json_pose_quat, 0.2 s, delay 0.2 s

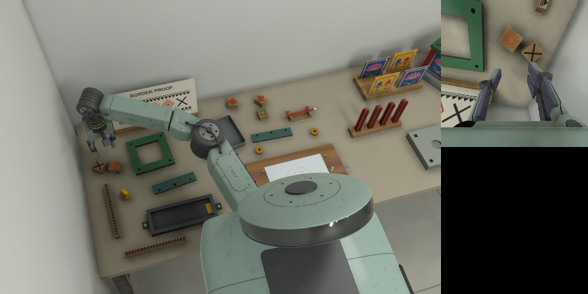R 740 421 71, 2 2 -100, -31 95 1, 52. Base. Camera -202 252 1446, 53 -13 -84, -21 -98 2
{"arm": {"position": [0.740, 0.421, 0.071], "rotation": [0.011, -0.156, 0.988, 0.008], "gripper": 0.052}, "base": [0.000, 0.000, 0.000]}

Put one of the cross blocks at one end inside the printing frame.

{"arm": {"position": [0.728, 0.427, 0.071], "rotation": [0.016, -0.307, 0.952, 0.010]}}
